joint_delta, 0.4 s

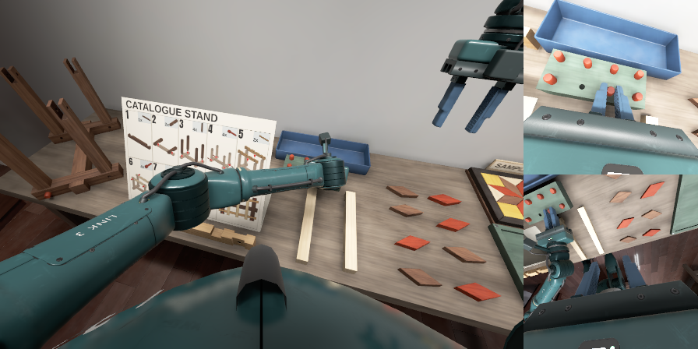R joints 124 57 -115 86 -62 106 47, 435 -348 1128, -24 9 -97, -34 -94 0, 43. L joints 64 -15 -91 55 22 -60 73, 562 -185 862, 68 -19 -71, -26 -97 0, 14. Torso joints 425. Base. Head 0 48. Camera 108 0 1351, 67 0 -74, 0 -100 0

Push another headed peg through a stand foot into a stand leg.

L503501503504502496498486 B500500500 E500499
